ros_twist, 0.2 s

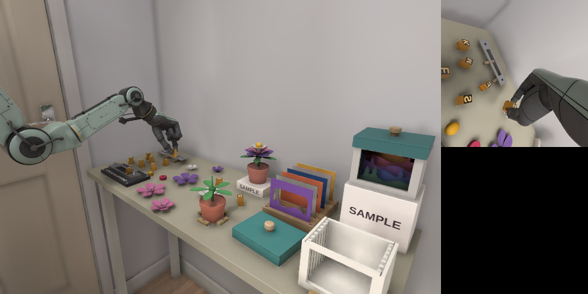R 653 -257 94, -4 -40 -92, 99 -11 0, 3, tips 19 40 148, 21 71 150, 8 53 77, -13 50 69. Base. Camera -236 -774 419, 90 32 -30, 33 -94 -1

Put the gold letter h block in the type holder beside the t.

twist: {linear: {x: -0.166, y: 0.212, z: -0.001}, angular: {x: -0.02, y: 0.02, z: -0.49}}
gripper: {position: 0.000}
thumb: {thumb_x: 0.000, thumb_y: 0.000, thumb_z: 0.000}
index: {index_x: 0.000, index_y: 0.000, index_z: 0.000}
middle: {middle_x: 0.000, middle_y: 0.005, middle_z: -0.006}
ring: {ring_x: 0.000, ring_y: 0.005, ring_z: -0.007}
cmd_vel: {linear: {x: 0.000, y: 0.000}, angular: {z: 0.00}}
